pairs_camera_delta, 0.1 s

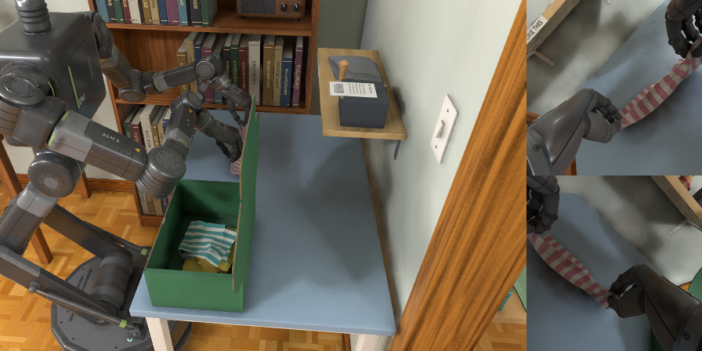R -104 -66 1349, 8 78 62, 100 -7 -4, 0, tips 16 43 122, 21 57 125, 4 58 124, -12 53 121, -27 55 110. L -77 -191 1505, 8 80 59, -95 -13 29, 0, tips 17 -42 122, 21 -57 124, 4 -57 125, -12 -53 122, -28 -56 109. Base. Camera 1623, 1 -78 -62

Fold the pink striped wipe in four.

R: position x=-9 y=+6 z=+6 rotation rx=+0.1 ry=+0.3 rz=-0.4 thumb thumb_x=+0 thumb_y=+6 thumb_z=-2 index index_x=+0 index_y=-5 index_z=-2 middle middle_x=+0 middle_y=-2 middle_z=-1 ring ring_x=+0 ring_y=+0 ring_z=+0 little little_x=+0 little_y=+0 little_z=+0 | L: position x=-7 y=+6 z=+6 rotation rx=-0.1 ry=+0.6 rz=-0.8 grip=+1 thumb thumb_x=+0 thumb_y=-5 thumb_z=-2 index index_x=+0 index_y=+5 index_z=-2 middle middle_x=+0 middle_y=+1 middle_z=+0 ring ring_x=+0 ring_y=+0 ring_z=+0 little little_x=+0 little_y=-1 little_z=+0 | base forward=+0 left=+0 turn_left=+0.0
